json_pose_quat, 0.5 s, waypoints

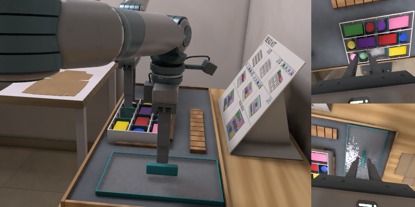R 589 -141 863, 0 0 -100, 6 -100 0, 32. L 442 186 855, 0 0 -100, 5 -100 0, 40. Camera 658 -803 1228, -13 93 -35, 99 15 4
{"right": {"position": [0.589, -0.141, 0.863], "rotation": [0.001, 1.000, 0.031, -0.001], "gripper": 0.032}, "left": {"position": [0.442, 0.186, 0.855], "rotation": [0.000, -1.000, -0.026, 0.001], "gripper": 0.040}}

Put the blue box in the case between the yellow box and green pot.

{"right": {"position": [0.589, -0.140, 0.863]}, "left": {"position": [0.457, 0.375, 0.871], "rotation": [0.000, -0.998, -0.061, -0.002], "gripper": 0.085}}
